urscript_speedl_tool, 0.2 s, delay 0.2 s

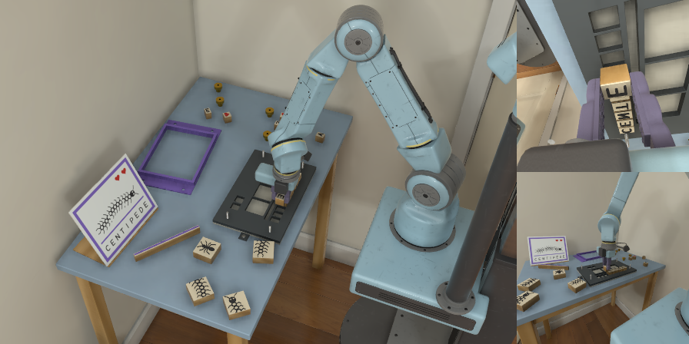R 69 1267 1136, 0 100 0, -92 0 38, 23. Base. Camera 1331, 0 72 70, 100 0 0

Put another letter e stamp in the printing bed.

speedl(in_tool([0.001, 0.000, 0.055, 0.00, 0.00, 0.00]), a=5)
rq_move(254)
set_base([0.000, 0.000, 0.00])
